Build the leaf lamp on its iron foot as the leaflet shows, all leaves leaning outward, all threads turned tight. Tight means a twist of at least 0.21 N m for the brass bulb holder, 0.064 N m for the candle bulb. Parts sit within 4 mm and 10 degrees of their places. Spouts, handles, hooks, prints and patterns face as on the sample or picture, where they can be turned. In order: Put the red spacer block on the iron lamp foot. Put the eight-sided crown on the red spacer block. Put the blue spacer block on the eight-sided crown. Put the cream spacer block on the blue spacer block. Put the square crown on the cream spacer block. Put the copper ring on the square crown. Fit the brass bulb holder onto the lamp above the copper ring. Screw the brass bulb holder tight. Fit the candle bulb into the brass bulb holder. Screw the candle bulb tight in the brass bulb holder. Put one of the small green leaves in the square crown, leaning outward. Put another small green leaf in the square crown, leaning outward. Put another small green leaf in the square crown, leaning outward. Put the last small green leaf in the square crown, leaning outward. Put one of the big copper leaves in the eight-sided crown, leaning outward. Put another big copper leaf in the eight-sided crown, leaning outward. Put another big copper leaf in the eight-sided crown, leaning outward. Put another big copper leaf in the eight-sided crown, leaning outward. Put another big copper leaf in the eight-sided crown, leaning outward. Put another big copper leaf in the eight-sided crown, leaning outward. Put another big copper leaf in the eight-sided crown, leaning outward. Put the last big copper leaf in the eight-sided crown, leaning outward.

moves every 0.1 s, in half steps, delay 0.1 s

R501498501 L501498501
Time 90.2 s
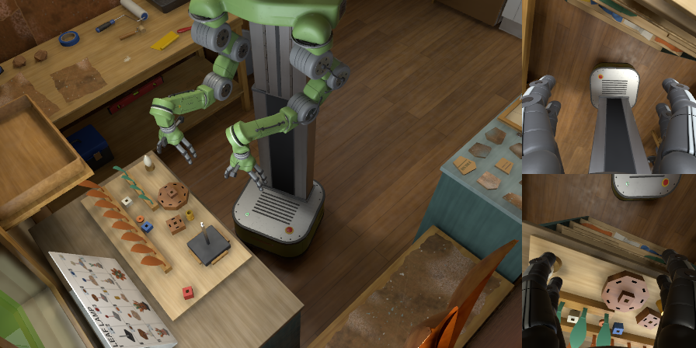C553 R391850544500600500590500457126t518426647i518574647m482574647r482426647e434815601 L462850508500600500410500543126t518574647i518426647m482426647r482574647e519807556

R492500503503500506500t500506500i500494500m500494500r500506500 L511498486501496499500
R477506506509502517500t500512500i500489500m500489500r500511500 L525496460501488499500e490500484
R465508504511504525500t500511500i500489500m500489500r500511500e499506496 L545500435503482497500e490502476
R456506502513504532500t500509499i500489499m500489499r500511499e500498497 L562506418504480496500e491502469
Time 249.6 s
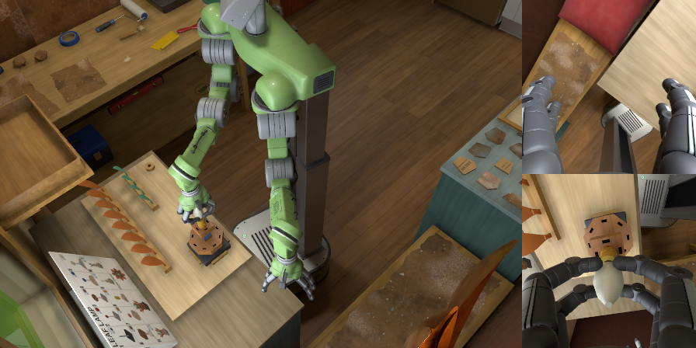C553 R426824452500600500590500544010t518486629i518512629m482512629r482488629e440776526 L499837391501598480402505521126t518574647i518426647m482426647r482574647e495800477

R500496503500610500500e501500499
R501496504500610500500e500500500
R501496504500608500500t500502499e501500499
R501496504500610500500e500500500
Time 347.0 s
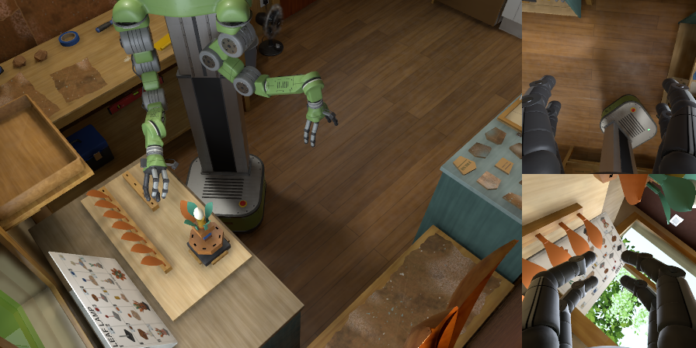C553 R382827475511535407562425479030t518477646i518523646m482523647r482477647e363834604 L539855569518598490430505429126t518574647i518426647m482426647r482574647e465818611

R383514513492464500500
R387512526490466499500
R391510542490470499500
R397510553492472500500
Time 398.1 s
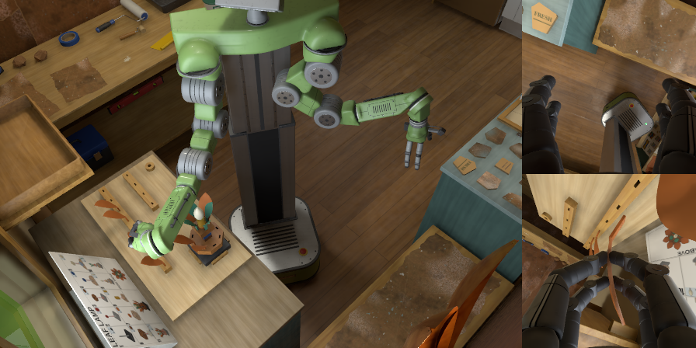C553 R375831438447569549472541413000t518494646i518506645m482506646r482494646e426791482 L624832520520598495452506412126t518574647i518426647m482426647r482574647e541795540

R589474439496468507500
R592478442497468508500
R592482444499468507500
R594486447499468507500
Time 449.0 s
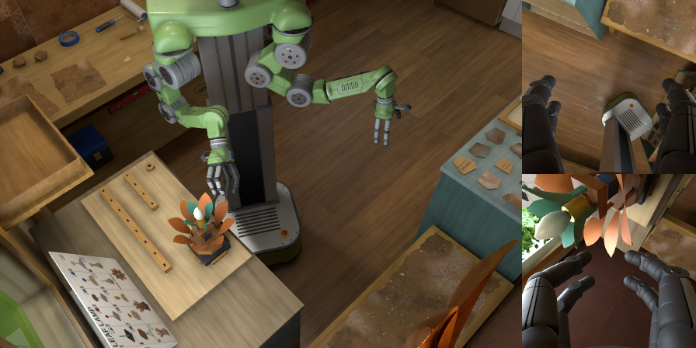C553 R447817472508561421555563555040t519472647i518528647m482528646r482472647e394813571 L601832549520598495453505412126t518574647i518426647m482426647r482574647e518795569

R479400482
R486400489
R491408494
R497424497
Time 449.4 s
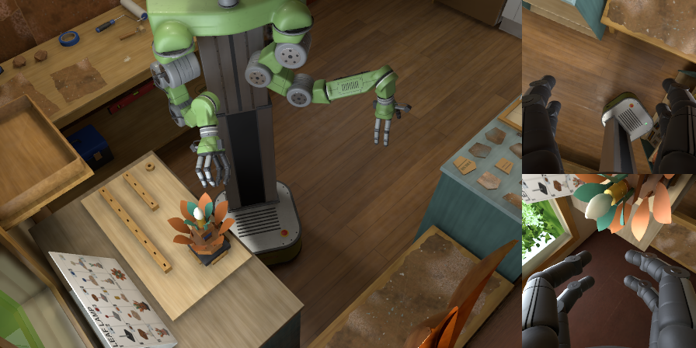C553 R442797468509561421555563555041t519472647i518528647m482528646r482472647e405811563 L601832549520598495453505412126t518574647i518426647m482426647r482574647e518795569

R497442500
R497468500
hold
hold
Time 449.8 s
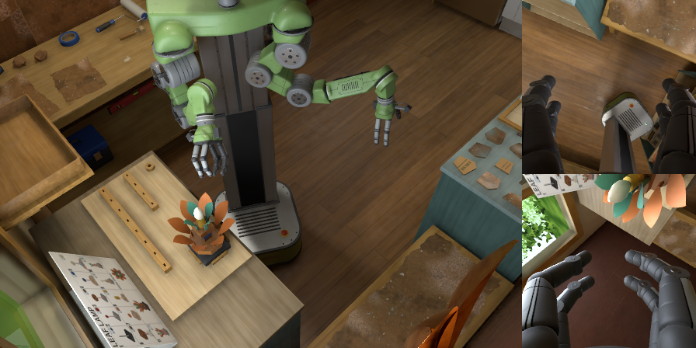C553 R442784468508561422555563555041t519472647i518528647m482528646r482472647e410806556 L601832549520598495453505412126t518574647i518426647m482426647r482574647e518795569

hold
hold
hold
hold
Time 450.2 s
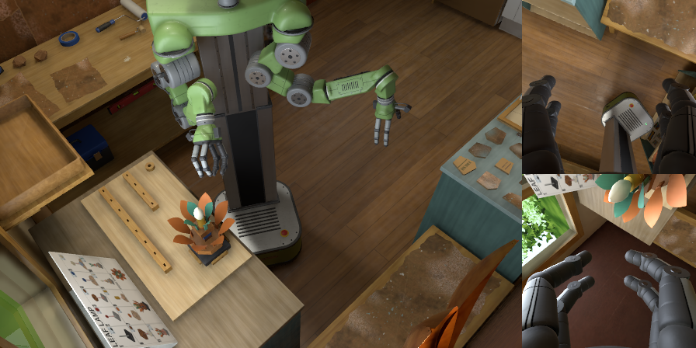C553 R442784468508561421555563555041t519472647i518528647m482528646r482472647e410806556 L601832549520598495453505412126t518574647i518426647m482426647r482574647e518795569

hold
hold
hold
hold
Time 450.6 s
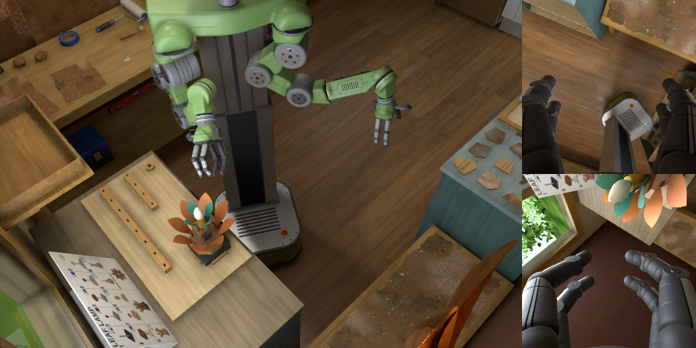C553 R442784468508561421555563555041t519472647i518528647m482528646r482472647e410806556 L601832549520598495453505412126t518574647i518426647m482426647r482574647e518795569

done
